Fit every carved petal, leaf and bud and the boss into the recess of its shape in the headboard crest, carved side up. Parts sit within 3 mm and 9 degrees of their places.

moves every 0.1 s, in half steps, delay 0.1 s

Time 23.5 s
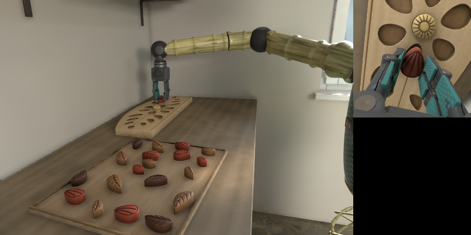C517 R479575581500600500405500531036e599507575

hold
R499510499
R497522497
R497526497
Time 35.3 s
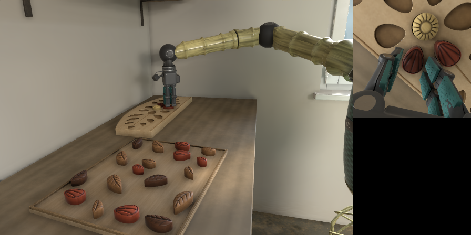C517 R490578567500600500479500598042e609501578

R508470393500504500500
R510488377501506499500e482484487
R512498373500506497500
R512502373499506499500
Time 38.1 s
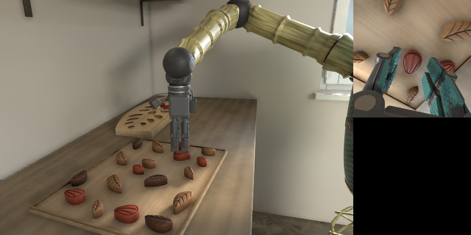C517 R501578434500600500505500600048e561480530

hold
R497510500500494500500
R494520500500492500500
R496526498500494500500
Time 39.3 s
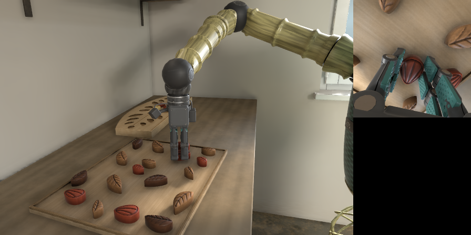C517 R500585434500600500501500600036e559484530

R498460504500500500490
R491444531500502500500
R483440563500504500500
R475456598499508499500
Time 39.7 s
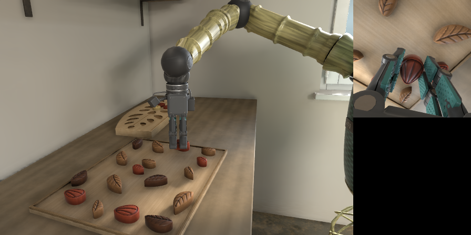C517 R499576439499600500502500600036e562481532

R469478621500514500500e549514566
R464494631501520499500e549518564
R464500633501522499500e547514555
R466498632501524501500e545514551
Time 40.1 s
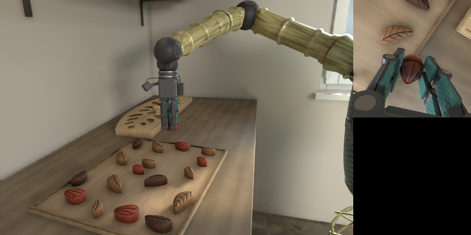C517 R492571466500600499514501599036e573482546

R466498632501526501500e541516546
R466500629501526501500
R464500631503524500500
R464500631503524500500
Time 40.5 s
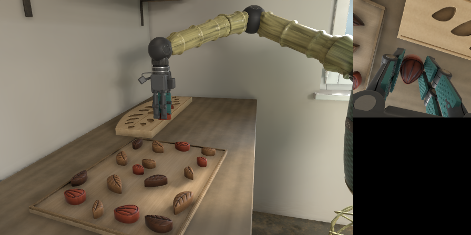C517 R484571496500600499533501595036e583486557

R464500631501526501500
R464500631501526501500
R464498631501524501500
R464498631503524500500
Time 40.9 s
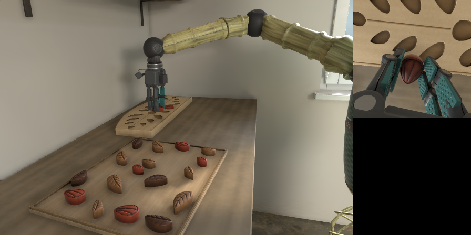C517 R476571525500600499550501587036e588489562

R464500631503524500500
R463500629501524501500e490528504
R464502628501524501500
R466508621501522501500
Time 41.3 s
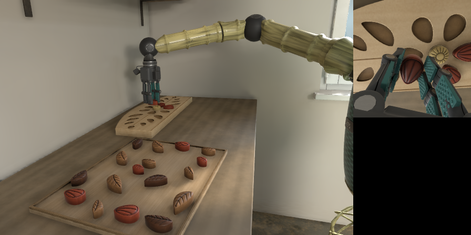C517 R469571555501600499565501576036e588494564

R470514605503518500500
R477516574504512502500
R483516546504508502500
R492508521
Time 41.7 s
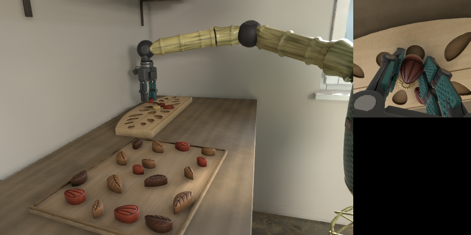C517 R464575576500600499574500567036e583501562

R497502503501500501500
hold
hold
hold
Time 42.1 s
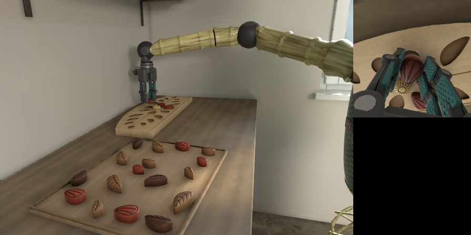C517 R463575578500600500574500567036e582502562

hold
R499498496
R499496496
hold
hold
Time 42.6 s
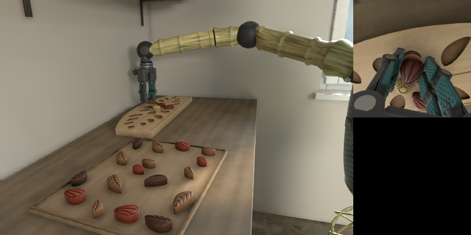C517 R463575577500600500574500567036e581502562

hold
R500512497
R500524497500498500500
R499526499
R500520500
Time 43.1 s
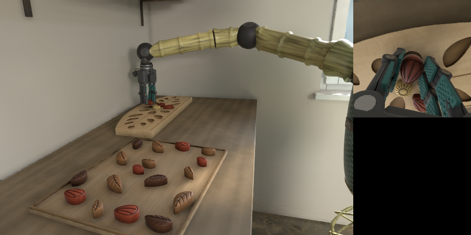C517 R463578577500600500574500567036e581503562

R500512500
R499506499
R499502496
R500502494
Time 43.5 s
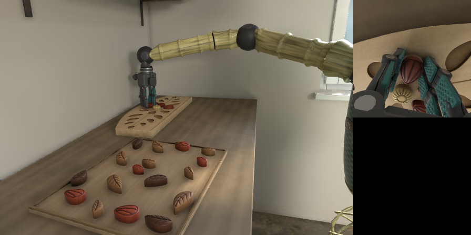C517 R463581577500600500574500568036e581504562

R503504497
R503504500
R503504500
R499504499
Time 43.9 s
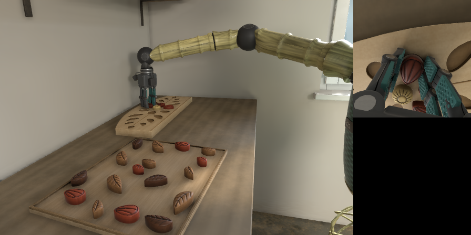C517 R463582577500600500574500568036e581504562

hold
hold
hold
R500502500500500500510
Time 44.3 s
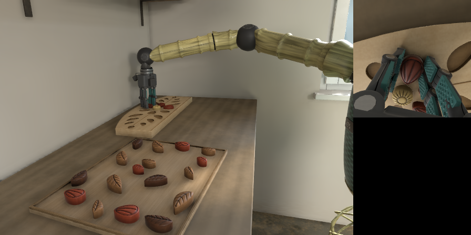C517 R463583577500600500574500567036e581505562

R500502500500500500506
hold
hold
R499490499
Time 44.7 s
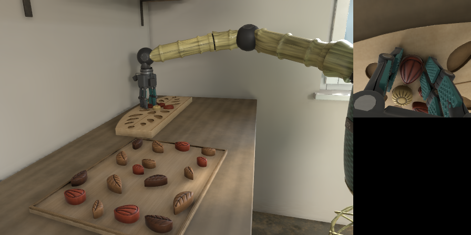C517 R463583577500600500574500567043e581505562

R499472499
R508454479
R518446444500498500500
R529454412500496500506
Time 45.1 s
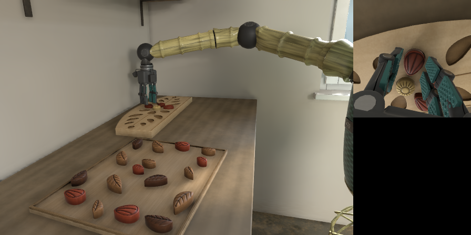C517 R464576574500600500574500568042e582502562

R538474386500496500500
R543490374499494499500
R544498370499492499500
R544500370499492499500
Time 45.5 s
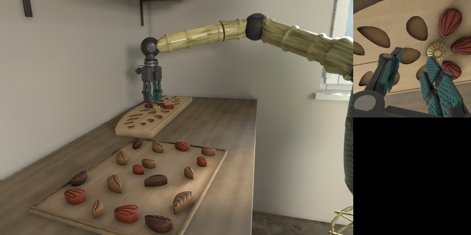C517 R472571548499600501571500571045e589493564

R544500367499490499500
R543500368499490499500
R543500368499490499500e492484488
R543500368499492499500e485486484
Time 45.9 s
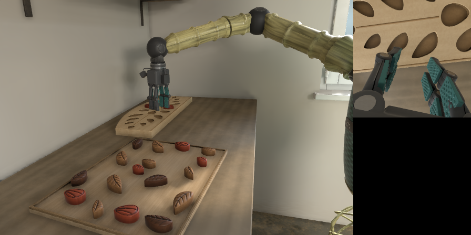C517 R481571519499600501566500575048e591487563

R543502368499492499500
R543502368499490499500
R543500368499490499500
R543500368499492499500
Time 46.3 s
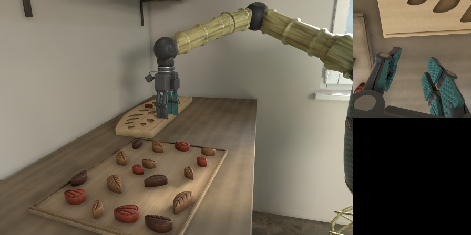C517 R491571490499600501560500580048e587483558

R543502368499492499500
R541512375499490499500e457490455
R537524388499492499500
R528530410499494499500
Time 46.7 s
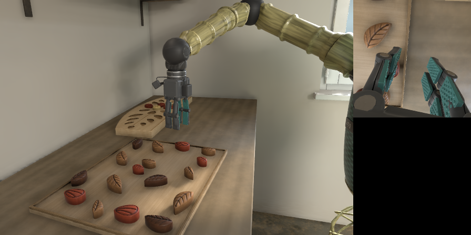C517 R500573463500600501555499584048e578478548

R519528438
R512520466497498500500
R505510487
hold
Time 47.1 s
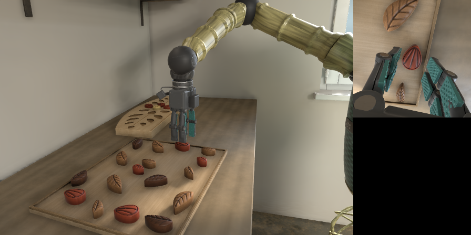C517 R504578451500600500553500585048e571478541

hold
hold
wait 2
R501500501
hold
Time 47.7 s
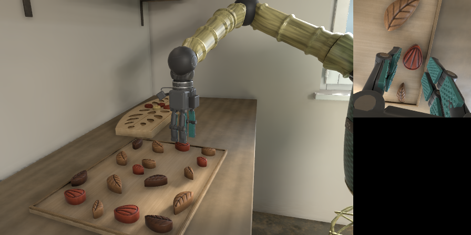C517 R504578451500600500553500585048e571478541

hold
R500500500
hold
R500502500
R499510499
R500520497
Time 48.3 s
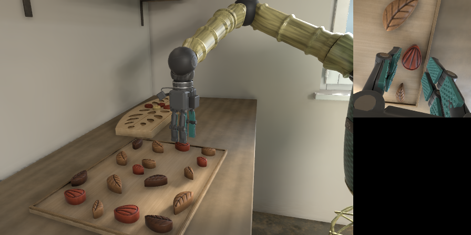C517 R504578451500600500553500585048e571478542

R500528497
R500526500
R500518500
R500512500500500500481
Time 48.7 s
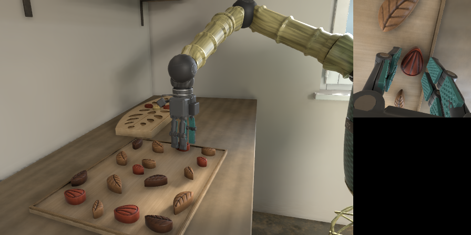C517 R504584451500600500553500585048e570480541

hold
hold
hold
R501496499
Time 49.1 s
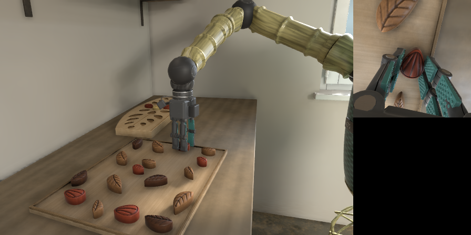C517 R504585451500600500553500585036e569481541

R501484499
R500466503500500500490
R492446521500502500500
R482438545500508500500
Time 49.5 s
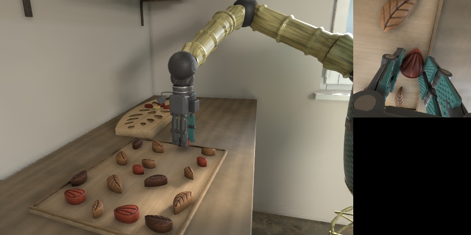C517 R503580452500600500553500585036e571479541

R471454577500518500500e539496538
R462474605500530500500e541508546
R459492616500540500500e539510541
R459498616501546499500e535508533
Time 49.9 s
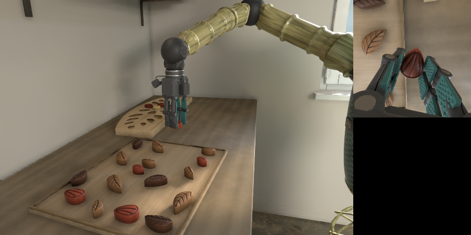C517 R497571471500600499567501574036e579478549

R457498615503550500500e529510530
R456498616501550501500e525510526
R457500618501550501500e521510522
R459500616503550500500
